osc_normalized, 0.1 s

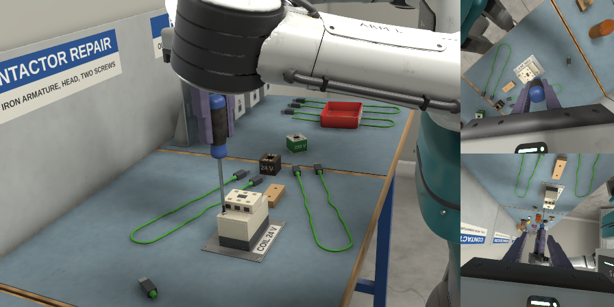R 431 -145 260, 17 89 -43, -98 19 0, 55. L 443 62 210, 0 0 -100, 62 78 0, 29. Base. Camera 218 734 478, 27 -88 -40, -96 -26 -7

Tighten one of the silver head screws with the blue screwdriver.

[0.000, 0.000, 0.000, 0.000, 0.000, 0.000, 0.14, 0.000, 0.000, 0.000, 0.000, 0.000, 0.000, 1.00, 0.000, 0.000, 0.000]
